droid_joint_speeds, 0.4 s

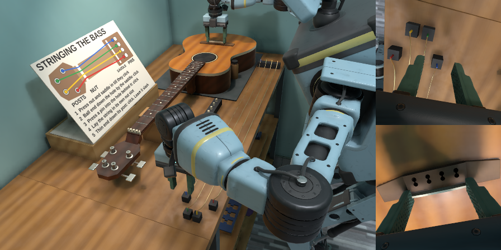R joints 136 47 -107 62 -79 91 103, 617 -438 124, -1 0 -100, -100 0 1, 75. L joints 126 88 -93 119 -90 93 121, 395 456 76, 1 2 -100, 100 0 1, 40. Torso joints 363. Base. Camera 114 939 676, 37 -72 -59, -91 -40 -8

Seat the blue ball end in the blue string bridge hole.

[0.00, -0.01, 0.00, -0.01, 0.00, 0.00, -0.01, 0.18, 0.00, 0.00, 0.00, 0.00, 0.00, 0.00, 0.00, 0.64, 0.000, 0.000, 0.000, 0.000]
